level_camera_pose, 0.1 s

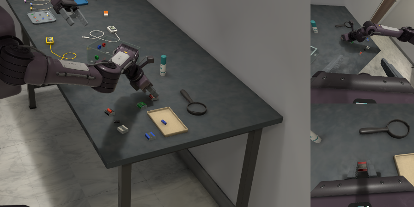R 45 1144 1851, 59 77 25, 39 0 -92, 23. L -270 863 1905, 62 60 -52, -34 -39 -86, 110. Camera 1172, 2 54 84, 100 -4 0
R511786713559577525539500408023 L433716726562560448466461414110

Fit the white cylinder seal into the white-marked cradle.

R511783712559577525539500408018 L433716726562560449466461414110
